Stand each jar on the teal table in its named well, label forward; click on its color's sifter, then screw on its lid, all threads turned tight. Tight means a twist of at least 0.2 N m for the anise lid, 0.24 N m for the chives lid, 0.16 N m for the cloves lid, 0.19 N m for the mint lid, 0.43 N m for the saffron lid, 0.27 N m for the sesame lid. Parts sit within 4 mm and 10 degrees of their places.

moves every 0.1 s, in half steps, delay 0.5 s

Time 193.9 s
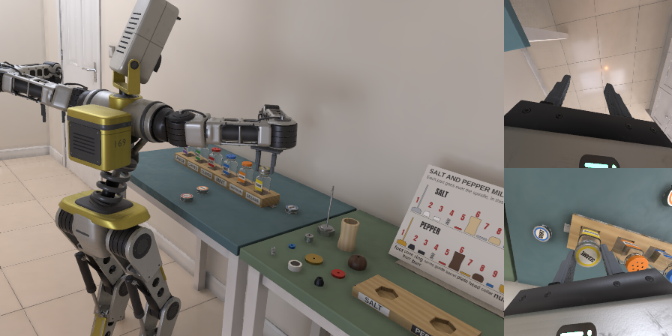C518 R524629641500600500406500535045e529574568 L301620717500600500404500471063e287566646

R500504500500560500500
R500504500500584500500
R498504499500600500500e499494502
R498504499500608500500
R500504500500610500500
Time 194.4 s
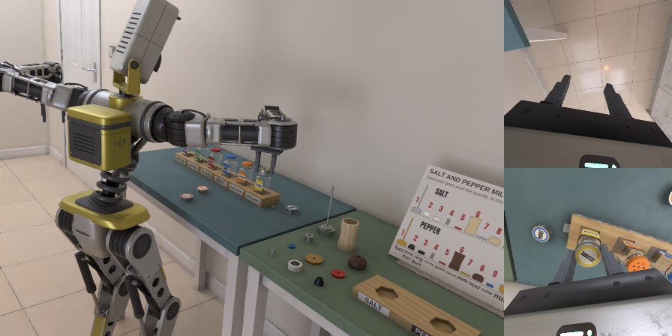C518 R524630641500600500408500539045e529574569 L301620717500600500404500471063e287566646

R500504500500610500500
R500504500500610500500
R500504500500608500500
R500504500500608500500e500496500
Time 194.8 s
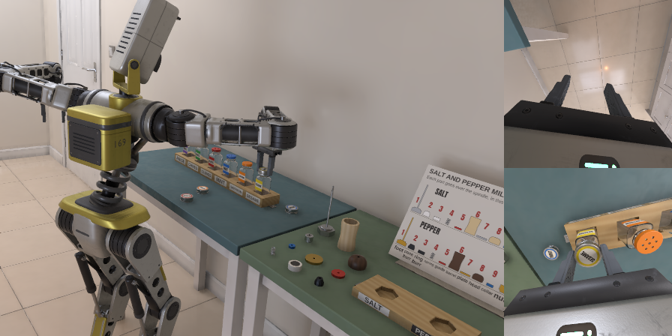C518 R524630641501600500451500587045e529573569 L301620717500600500404500471063e287567646

R500504500500610500500
R500504500500610500500
R500504500500610500500
R500506500500610500500e500498500
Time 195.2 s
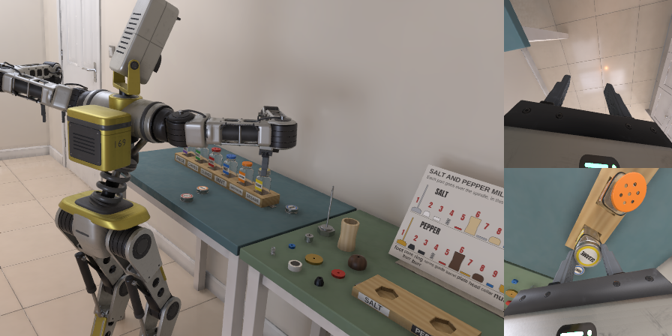C518 R524630641501600500532500595045e529574569 L301620717500600500404500471063e287567646

R500506500502608501500
R502506501500608500500
R500506500500608500500
R501506498500610500500e499496497
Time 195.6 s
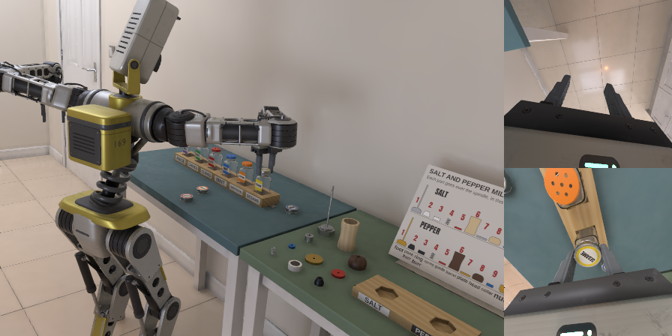C518 R524631641501600499591500541045e529574569 L301620717500600500404500471063e287566646

R501506498500610500500
R501506498500608500500
R501506498500608500500
R501506498500610500500
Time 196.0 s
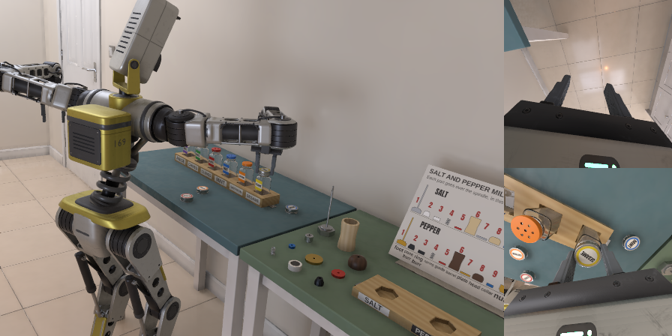C518 R524631641500600499592500461045e529574569 L301620717500600500404500471063e287566646

R501506498500610500500e499494497
R501506498500608500500
R501506498500608500500
R499506497500606500500
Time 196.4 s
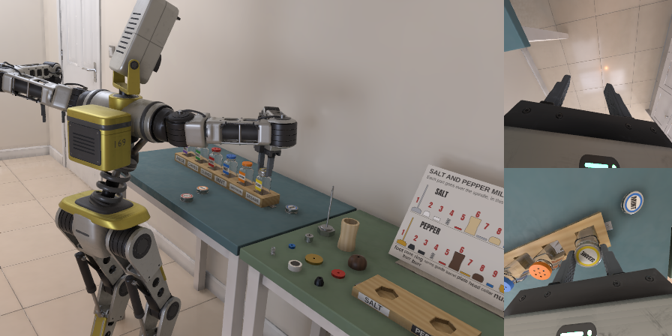C518 R524631641500600500534500406045e529573569 L301620717500600500404500471063e287566646

R499506497500594500500
R499506497500574500512
R501506498500542500500
R501502498500514500500
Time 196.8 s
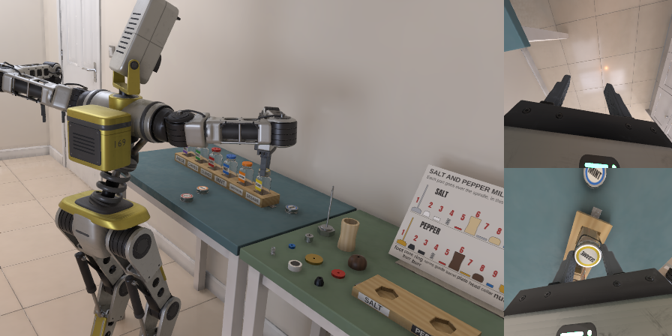C518 R524631641500600500454500411045e529573569 L301620717500600500404500471063e287566646

R500498500
R500498500500496500500
R500500500500476500500
R500500500500454500500
